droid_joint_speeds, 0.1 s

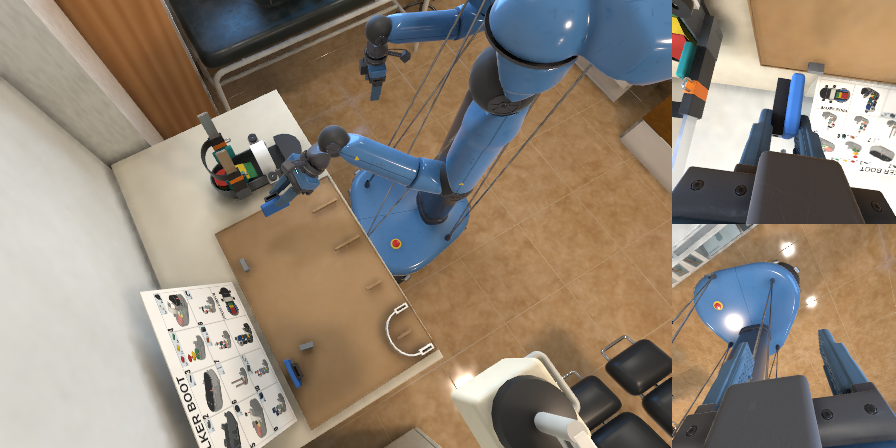R joints 1 -46 140 0 -94 0, 165 -216 103, 0 0 -100, 0 -100 0, 72. L joints -22 -9 120 -30 -72 -143, 507 155 189, 72 22 -66, -28 96 2, 27. Torso joints 755. Base. Camera 421 591 1121, -5 -34 -94, -98 18 -1

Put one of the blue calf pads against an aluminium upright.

[0.00, 0.00, 0.00, 0.00, 0.00, 0.00, 0.23, -0.47, 0.32, 0.34, -0.24, -0.77, -0.04, 1.00, 0.000, 0.000, 0.000, 0.00]
